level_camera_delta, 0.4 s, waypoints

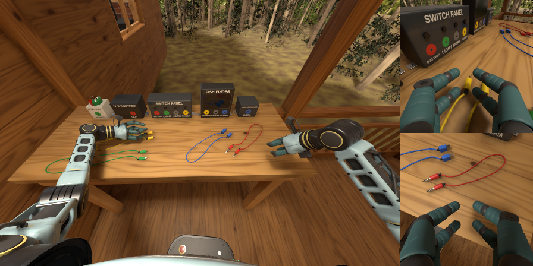R 310 446 325, -20 87 46, 92 0 40, 20, tips 19 -18 131, 19 18 131, -19 18 131, -19 -18 131. L -304 520 491, 79 39 48, 52 0 -85, 20, tips 19 18 131, 19 -18 131, -19 -18 131, -19 18 131. Base. Camera 565, 0 74 67, 100 0 0

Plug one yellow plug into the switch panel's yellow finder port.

R500500500500500500501t500499501i500500500m500500500r500500500 L506519504500501500501t500500501i500500500m500500500r500500500
